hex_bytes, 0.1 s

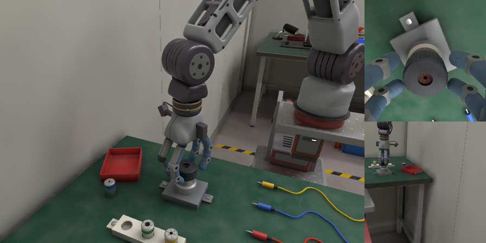R 14 375 462, 1 100 0, 73 -1 69, 54, tips 18 -35 147, 18 35 147, -18 35 147, -18 -35 147. Base. Camera 1213, 1 48 88, 100 -1 0

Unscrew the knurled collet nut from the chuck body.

80080080080080080094B8008128008007E87FE8007E87FE8008187FE800800800
